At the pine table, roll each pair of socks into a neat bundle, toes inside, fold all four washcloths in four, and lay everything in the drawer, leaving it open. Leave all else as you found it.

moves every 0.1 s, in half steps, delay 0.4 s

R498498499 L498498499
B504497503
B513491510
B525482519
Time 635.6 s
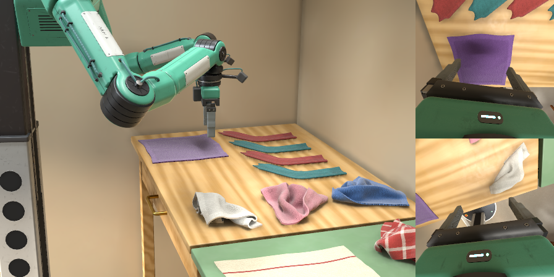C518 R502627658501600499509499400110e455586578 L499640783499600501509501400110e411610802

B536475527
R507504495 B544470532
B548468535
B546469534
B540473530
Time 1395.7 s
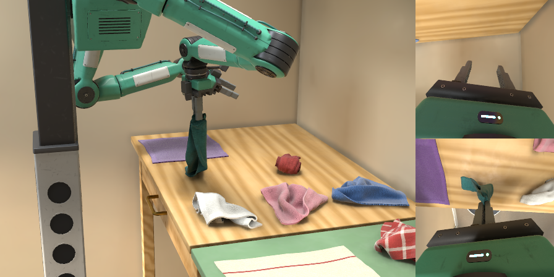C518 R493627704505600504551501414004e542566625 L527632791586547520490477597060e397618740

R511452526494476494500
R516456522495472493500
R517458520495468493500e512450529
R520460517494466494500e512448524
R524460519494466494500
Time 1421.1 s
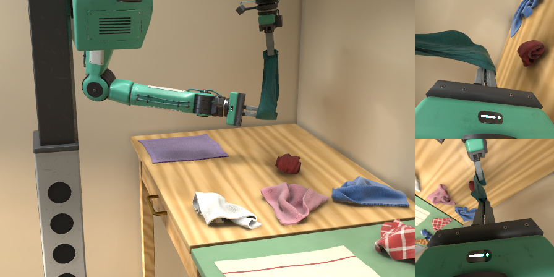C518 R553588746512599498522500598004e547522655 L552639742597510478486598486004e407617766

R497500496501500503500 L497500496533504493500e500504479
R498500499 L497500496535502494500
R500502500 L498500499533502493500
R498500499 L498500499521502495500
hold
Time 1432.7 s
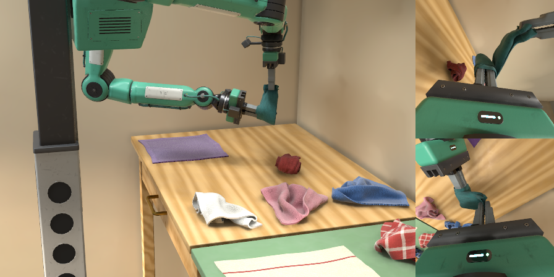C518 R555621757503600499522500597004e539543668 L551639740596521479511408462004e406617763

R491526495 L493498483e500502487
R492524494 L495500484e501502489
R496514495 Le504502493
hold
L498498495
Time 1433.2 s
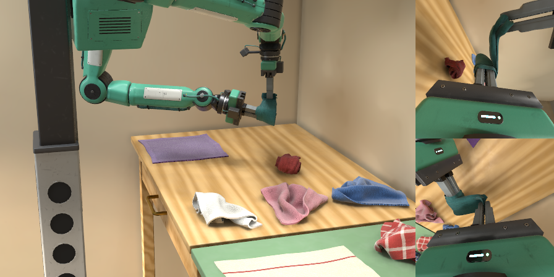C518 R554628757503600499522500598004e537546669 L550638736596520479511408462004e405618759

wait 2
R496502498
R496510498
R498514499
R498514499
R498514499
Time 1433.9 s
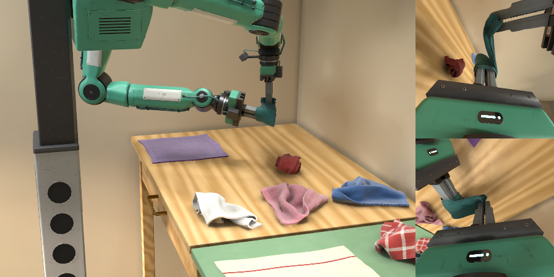C518 R553631756503600499522500598004e537548669 L550639735596521479512408462004e405618757

R498514499
R498510499
hold
hold
R499498497500500500500
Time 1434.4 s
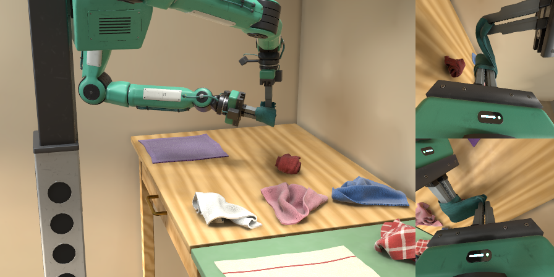C518 R553635756503600499522501598004e536551669 L550639735596521479512408462004e405618757

hold
R498498499
hold
hold
R498498499503500499510
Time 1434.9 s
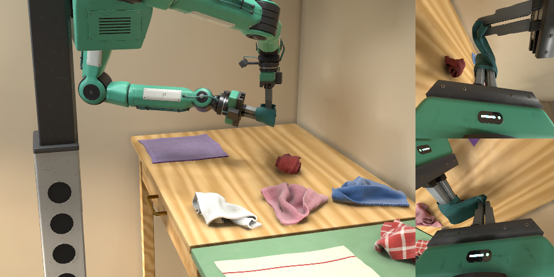C518 R553636755503600498522501598004e535551669 L550639735596521479512408462004e405618757

R498498499503500499509
R498498499
hold
hold
hold
hold
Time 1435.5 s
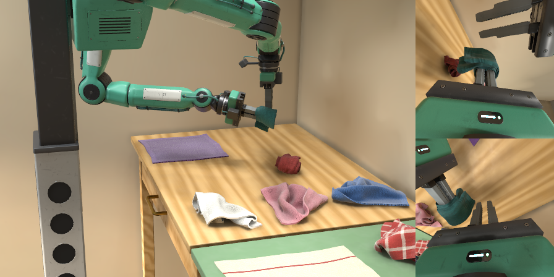C518 R553636756503600499522501598013e536551669 L550639735596521479511408462004e405618757

hold
hold
hold
R498498499 L497500489
R497496501 L494502481
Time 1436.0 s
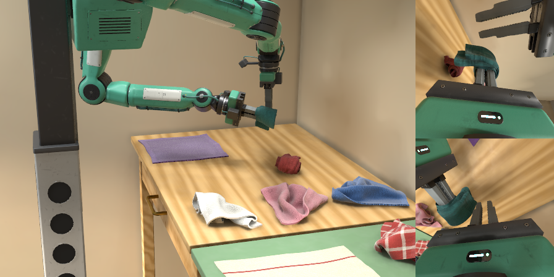C518 R553636756503600499522500598013e536551669 L550639735596521479511408462004e405618757

R497496501 L493502476
R498494499 L493502476
R499494497 L493502476
R499494497 L493504476
R499492497 L493504476
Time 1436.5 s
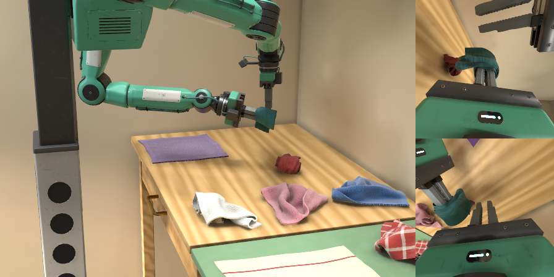C518 R553636756503600499522500598013e535551670 L549639732596521479511408462004e404619754

R499490497 L493502476
R499490497 L493502476
R497488496 L494502477
L497502485
hold
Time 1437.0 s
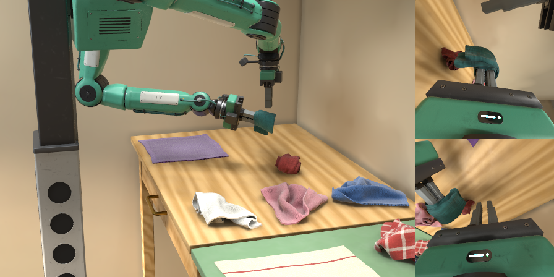C518 R553635756503600499522500598013e535551670 L548640726596521479511408462004e403619749

hold
R498498499
hold
hold
hold
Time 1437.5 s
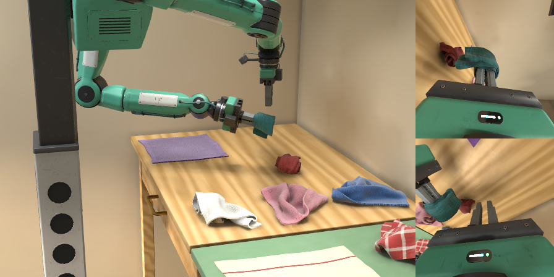C518 R553633756503600499522500598013e536550669 L547641723596521479511408462004e403619746

hold
hold
hold
hold
hold
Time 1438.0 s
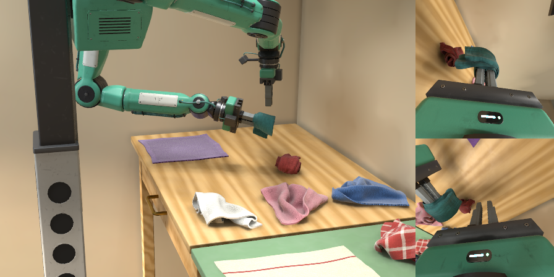C518 R553633756503600499522500598013e536550669 L547641723596521479511408462004e403619746

hold
hold
hold
hold
hold
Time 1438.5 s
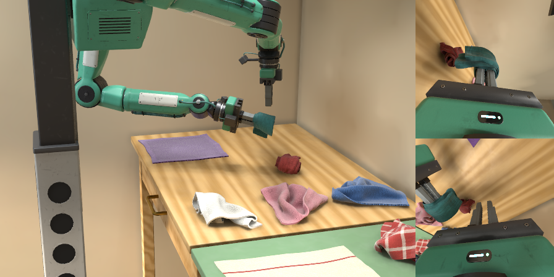C518 R553633756503600499522500598013e536550669 L547641723596521479511408462004e403619746

hold
R499496488502502501505 L485502503511504506500
R500492479503504504510 L472508510520506509500
R500492475502504505500 L468514510522508509500
R499494477502504505506 L472514510521508507500
R498496478502504505500 L476516512521508507500
R498496478502504505505 L480516512521508507500
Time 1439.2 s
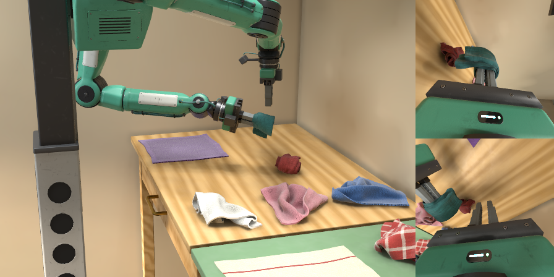C518 R553633755503600499523500597023e537550666 L545642724595524478513410457004e400618746

R500496479502504505500 L483518511519510508500
R499496481502502505505 L488520510519510508500
R495496484502502505500 L492522511518510505500
R497498485502504505506 L493524510519512503500
R496498486502504505500 L493526510518514505500
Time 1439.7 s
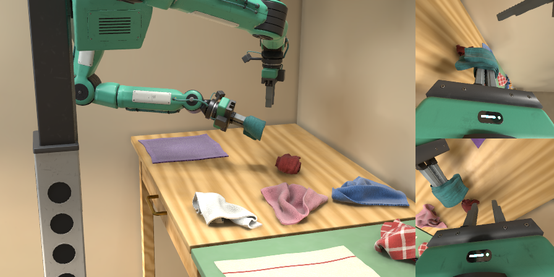C518 R554632750498600501526500597034e540550661 L539646727591534477515420442004e397617749

R495498488502504505505 L493528510516514504500
R496498491503504504500 L495528509514512503500
R495498493503502504506 L494530506512508504500
R491500495 L496530503507504504500
R491502495499500502505 L497528501504502505500
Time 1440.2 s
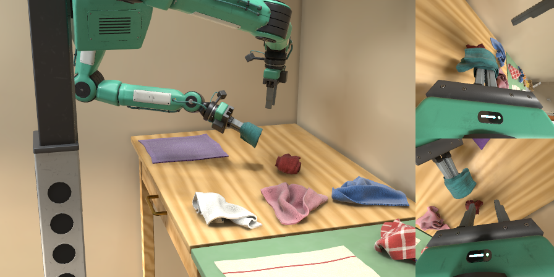C518 R553632746493600503529500596050e542551656 L537653731586543473512433427004e399616762

R493504496 L499530502502500505500
R495506497500500500506 L501530503503498504500
R493508496 L503528504
R493510496500500500505e497502501 L503526506502498501500
R493514496e496502503 L503522511
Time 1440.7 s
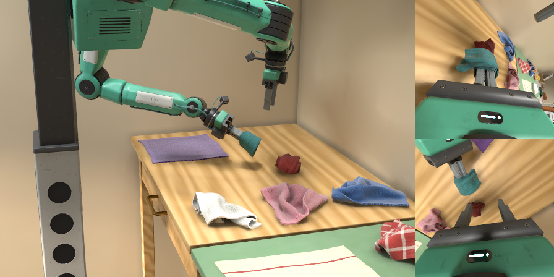C518 R552632745490599503531500595061e542552654 L536662732583549472510438422004e402616767

R492516498500500500505 L503520515
R492518498 L504518522
R492518498501500498506 L505516525
R492520498 L507514526
R493522496500500500505 L505514525
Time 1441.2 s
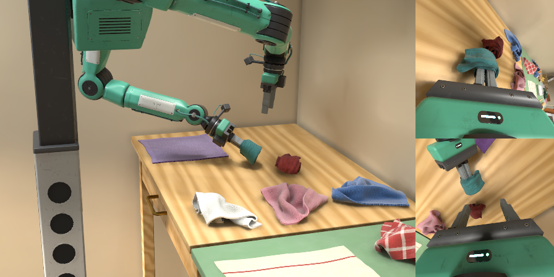C518 R551636745490599503531500595077e541554655 L537669735583550474512439422004e404616768

R493522496 L506512523
R492520498 L506508523
R494512499 L504504514
L500500504
hold
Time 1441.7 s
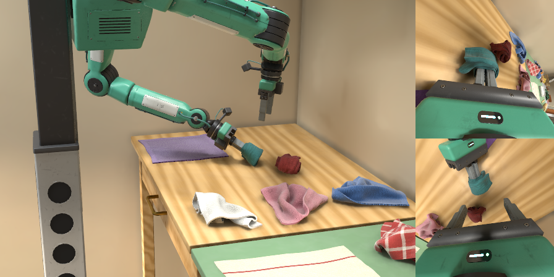C518 R549641745490599503531500595088e540556655 L539674741583550474512439422004e408615775

R498498495
L499498497
hold
R498498499
R498500499
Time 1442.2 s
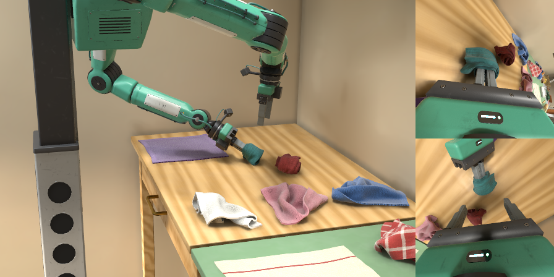C518 R548644745490599503531500595088e539558656 L540675745583550474512439422004e409613778

hold
R499498497
hold
hold
hold
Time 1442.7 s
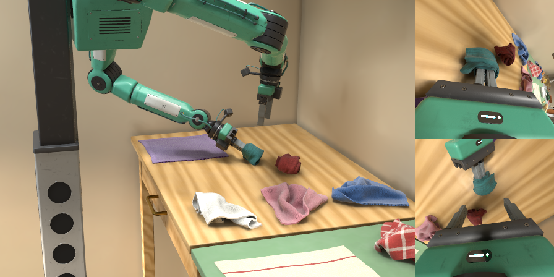C518 R548644745490599503531500595088e539558656 L540675745583550474512439422004e410613778

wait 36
R495522497500500500506
R492546498500500500512
R489554499
R490550502500500500506
R491548500e479522518
R492546498501500498504
R494542499
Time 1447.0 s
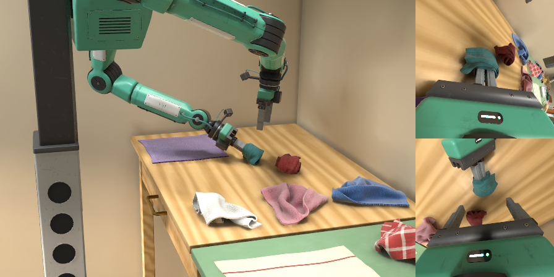C518 R548651745490599503531500595100e536563658 L540675745583550474512439422004e410614778

R494538499
R494534499
R494534499
R495532497
R494530499
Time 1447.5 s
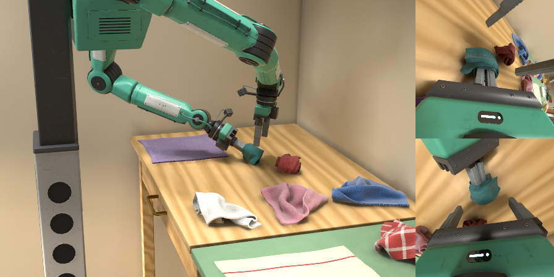C518 R546664745490599503531500595110e530569662 L540675745583550474512439422004e410614778

R496528500
R495526497
R495522497
R496518500
R496512498
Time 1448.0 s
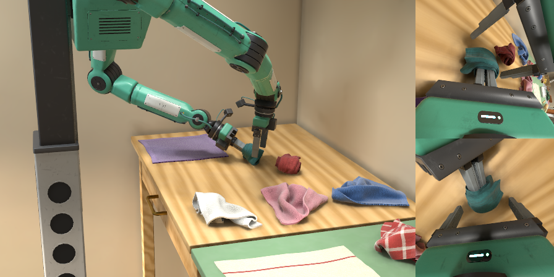C518 R545673746490599503531500595110e525575666 L540675745583550474512439422004e410614778

hold
hold
hold
hold
hold
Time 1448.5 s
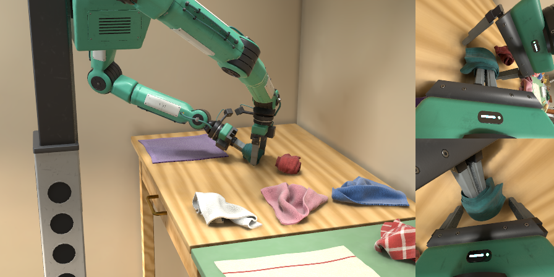C518 R544679746490599503531500595110e521577668 L540675745583550474512439422004e410614778

R498496499
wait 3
R496500498502500501495
R496502498
R495502497500500500495
R495502497
R496500498500498500495
hold
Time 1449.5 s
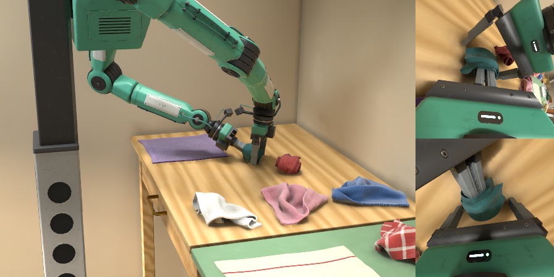C518 R544679746490599504531499595105e521577668 L540675745583550474512439422004e410614778

R497498496500500500500
R498498495500500500495
hold
R499498497500500500495
hold
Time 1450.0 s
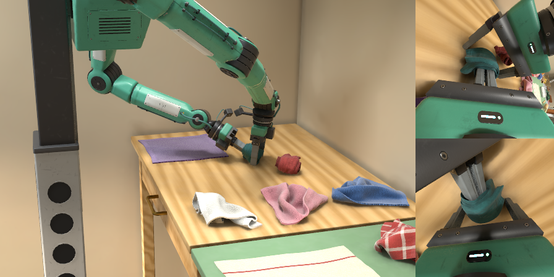C518 R544679746490599504530500595095e520577669 L540675745583550474512439422004e410614778

R496498498500500500497
hold
R499498497500500500495
R499498497
R496496498500500500495
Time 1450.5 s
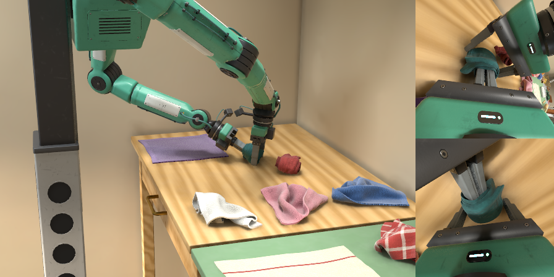C518 R544680746490599503530500595085e520578669 L540675745583550474512439422004e410614778

hold
R499498497500500500497
hold
hold
hold
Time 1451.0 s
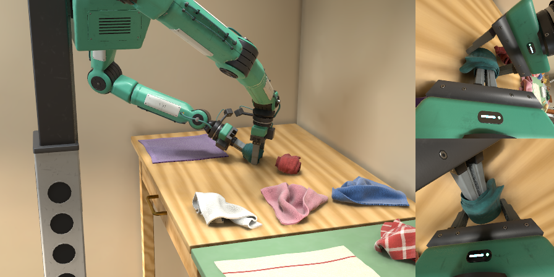C518 R543680746490599503530500595072e520578669 L540675745583550474512439422004e410614778

R497498496501500498495
hold
R499496497500500500495
hold
hold
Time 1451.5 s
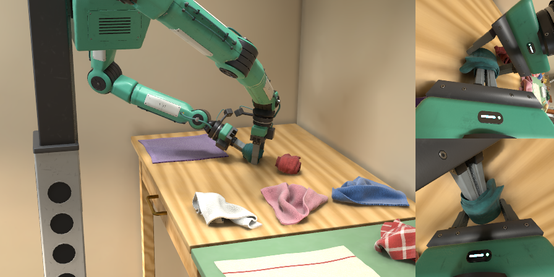C518 R544680746490599503530500595065e520578669 L540675745583550474512439422004e410614778

hold
hold
hold
hold
hold
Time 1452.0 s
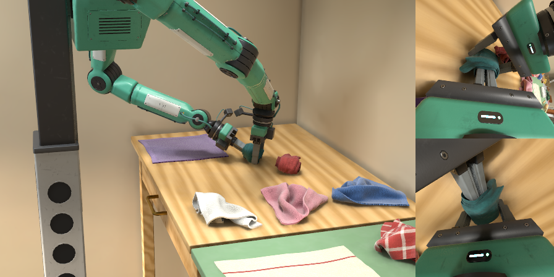C518 R544680746490599503530500595060e520578669 L540675745583550474512439422004e410614778

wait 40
R499498497502500501495
hold
R497498496500502500495
hold
R498498499500500500496
hold
hold
hold
R497496501501500498495
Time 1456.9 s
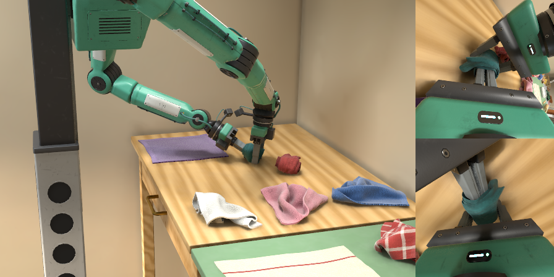C518 R544680746489599503531500595047e520578669 L540675745583550474512439422004e409614778

hold
R497496501502500501495
hold
R499498502501500498495
R499498502501500498500
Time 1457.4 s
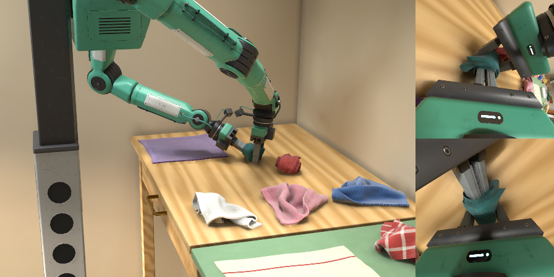C518 R544680746490599503530500595043e521578669 L540675746583550475513439422004e409614778

hold
hold
R496496503500500500495
hold
R496496503503502499495
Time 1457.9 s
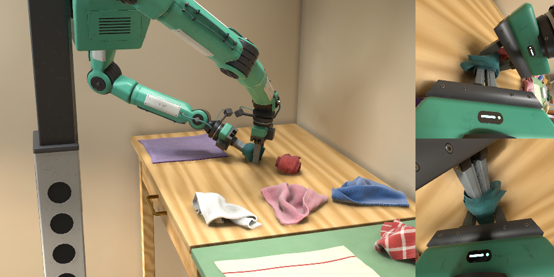C518 R544680745490599503530500595036e521578668 L540675746583550475513439422004e409614778

hold
R495496504502500501495
R495496504
R495496504500500500496
R495496504
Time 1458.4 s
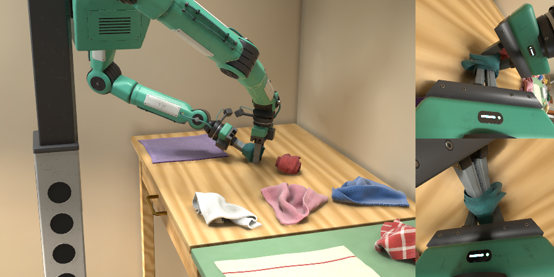C518 R544680745490599503530500595030e521578668 L540675746583550475513439422004e409614778

hold
R495496504503500499495
R495496504503500499495
R494496503502500501495
hold
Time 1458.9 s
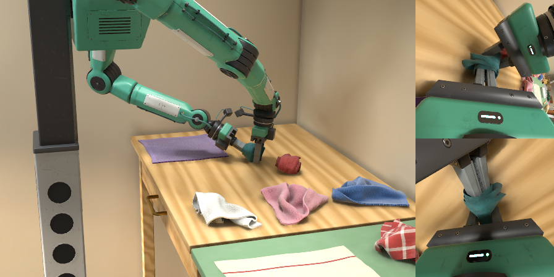C518 R544680745490599502530501595025e520578669 L540675746583550475513439422004e409614778

R494496503500502500495
hold
hold
hold
R494496506502500501495
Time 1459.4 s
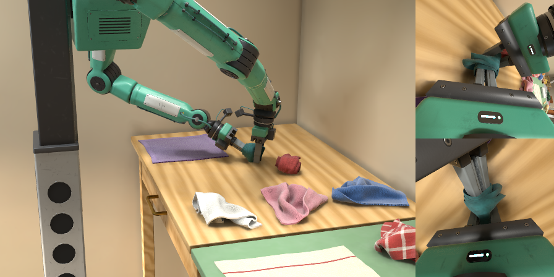C518 R544680745490599503530500595020e521578668 L540675746583550475513439422004e409614778

hold
R494496503503500499504
R494496503
hold
hold
hold
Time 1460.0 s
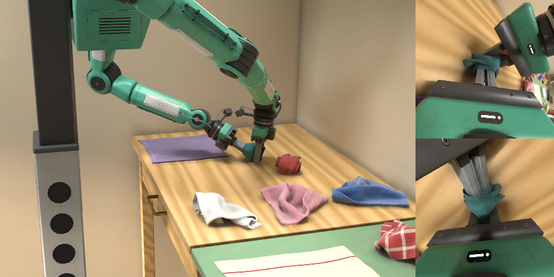C518 R544680745490599503530500595018e521578668 L540675746583550475513439422004e409614778

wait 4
L502498492499502502510
L504498493497502501504
R493496505500500500504 L505496496498502499504
hold
R492498502502500501504 L505496496
R492498502502500501500
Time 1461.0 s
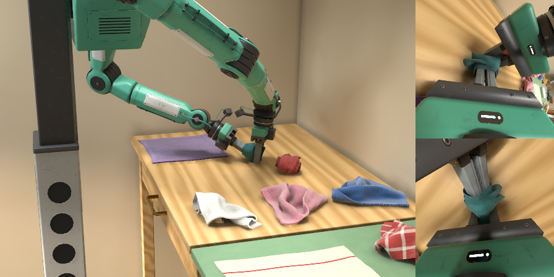C518 R544680745490599503530500595018e521578668 L540675746582550474513439422008e409614778

L504496493
hold
L501496494
hold
hold
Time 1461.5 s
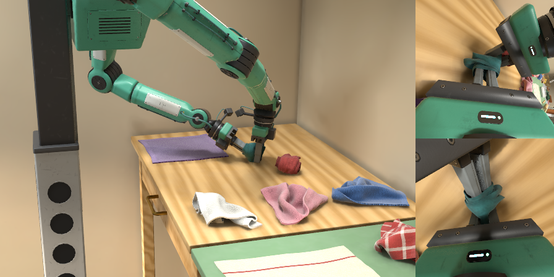C518 R545680745490599503530500595016e521578668 L540675746582550474512439422008e410613780

hold
L501494494
L497492496
L495490497
L495490497
L495490497
L493490496
R498500499501500498504 L492490498
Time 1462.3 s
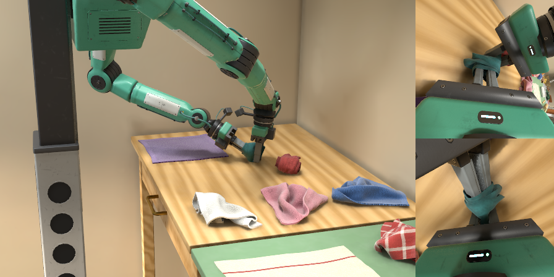C518 R544680746489599503530500595015e521578668 L539674746582550474512439422008e409613780

L492490498
L492490498
L490490497
L492490498
R502502496500500500504
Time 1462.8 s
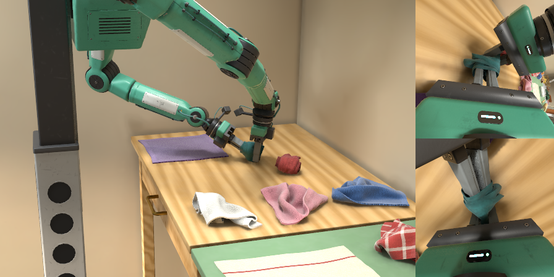C518 R543679746489599504530500595014e521578668 L538673747582550474513439422008e407613780

hold
hold
R503500495499502497500
hold
hold
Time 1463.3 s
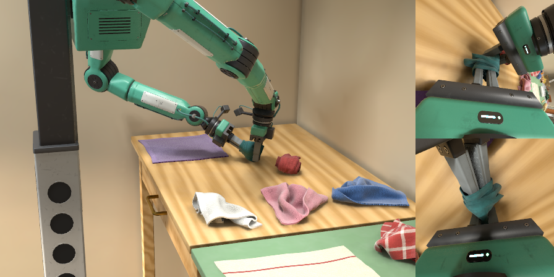C518 R543679746489599504530500596013e520578669 L537673747582550474513439422009e406612780

R502502496
hold
hold
hold
hold
hold
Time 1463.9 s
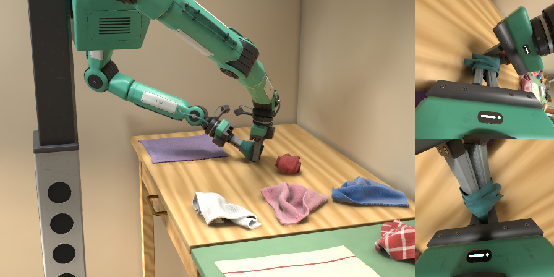C518 R543679746489599503530500595013e521578669 L537673747582550474513439422009e406612780

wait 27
L496494495500500500497
hold
L496494495500502500504
hold
hold
hold
hold
hold
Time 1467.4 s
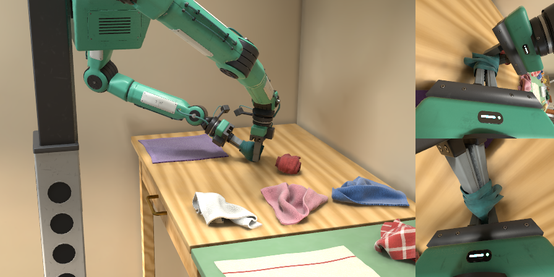C518 R543679746489599503530500595013e520578669 L537673747582551474513439422006e406612780

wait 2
L494496499488496501500
L492498498480490503500
L492498498478488504500
L493496496477488506500
L495494497477486508500
L495494497477486508500
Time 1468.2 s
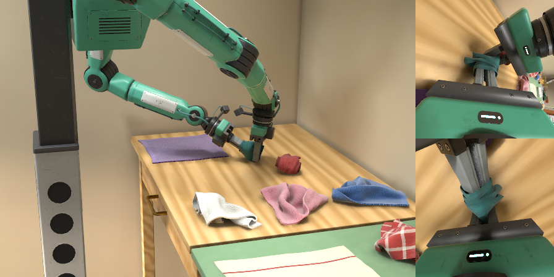C518 R543679746489599503530500595013e520578669 L537673747582550473515435425006e406612781

L495494497477488506500
L494494499477488506500
L496496500477488508500
L496496498477486508500e494506481
Re499494506 L496494498478486507500
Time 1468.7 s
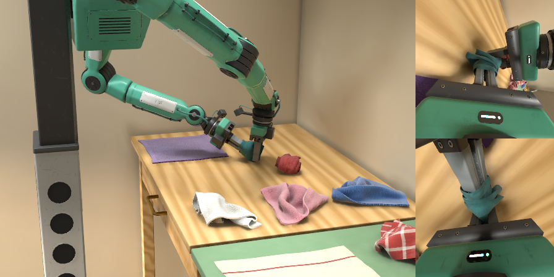C518 R543679746489599503530500595013e520578669 L536673747583549474529422444006e404613777

L496494498477486506500
L496496498477488506500e496504486
L496496500478488507500
L496496498
hold
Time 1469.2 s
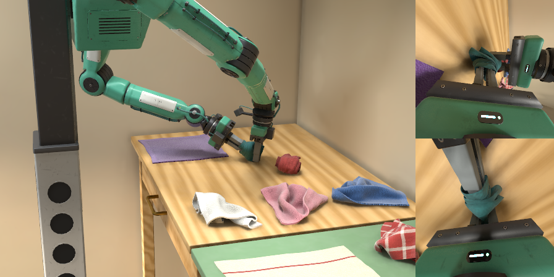C518 R543679746489599503530500595013e521577669 L536672747583550474540415466006e403614773

L499498497500500500500
hold
hold
L498496499
hold
hold
